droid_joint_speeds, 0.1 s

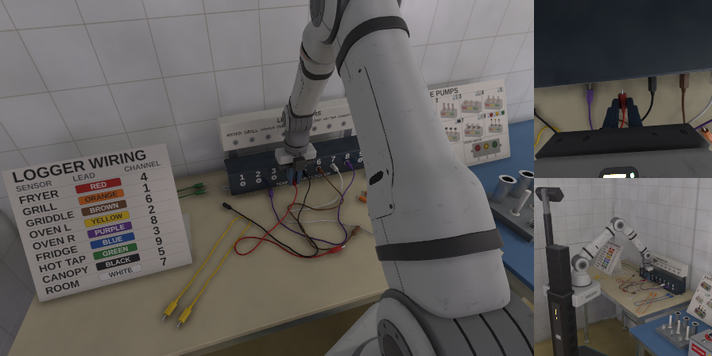R joints 29 44 98 2 31 -6, 577 -286 51, 12 -5 -99, -42 -91 0, 13. Torso joints 561. Base. Camera 70 199 568, 65 -49 -58, -63 -78 -5

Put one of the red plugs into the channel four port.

[-0.01, 0.04, -0.13, -0.01, 0.09, 0.02, 1.00, 0.000, 0.000, 0.000, 0.00]
